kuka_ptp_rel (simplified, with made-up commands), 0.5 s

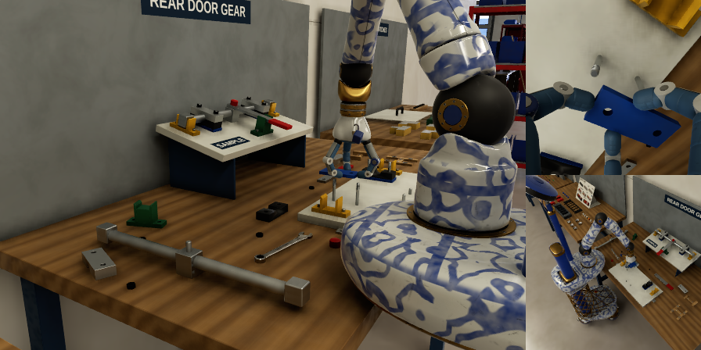R joints 22 28 -25 119 20 36 -60, 349 -274 82, 1 -1 -100, 100 -1 1, 43, tips 0 -28 132, 26 14 132, -26 14 133. Torso joints 578. Base. Camera -27 742 376, 50 -82 -26, -85 -52 0

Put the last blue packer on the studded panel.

PTP_REL {A1 0.45, A2 -2.91, A3 0.80, A4 7.19, A5 0.81, A6 -5.14, A7 -1.73}
GRIP(27.5)
SET_middle({middle_x -0.2, middle_y 1.0, middle_z 0.0})
